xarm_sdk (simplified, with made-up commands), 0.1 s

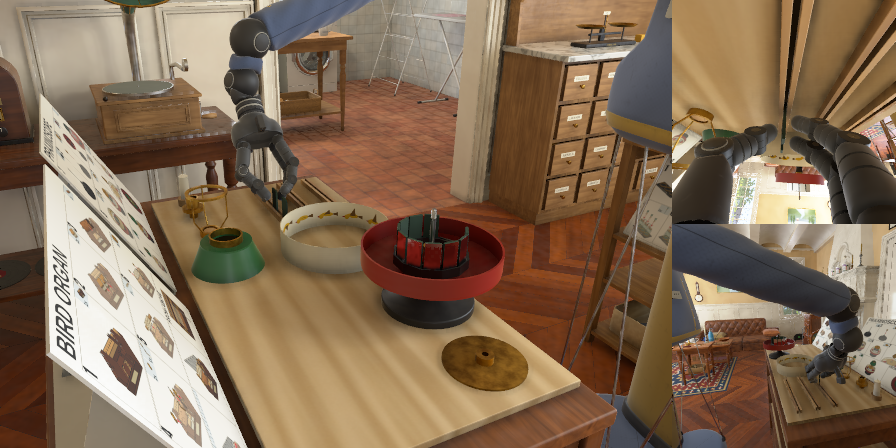R 830 -355 62, -8 68 -73, -99 -12 -1, 16, tips 0 -20 177, 15 19 178, -15 19 178. Camera 1068 731 493, -30 -86 -42, -94 33 0
arm.set_servo_cartesian([829.7, -354.7, 62.3, -179.4, 43.2, -82.7])
arm.set_gripper_position(91)
arm.move_thumb(0.0, -20.2, 176.6)
arm.move_index(15.2, 18.5, 177.8)
arm.move_middle(-15.2, 18.6, 178.1)

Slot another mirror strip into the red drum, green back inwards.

arm.set_servo_cartesian([829.7, -354.4, 59.9, -178.9, 42.8, -82.9])
arm.move_thumb(0.0, -19.9, 175.9)
arm.move_index(15.2, 18.6, 177.7)
arm.move_middle(-15.2, 18.7, 178.0)
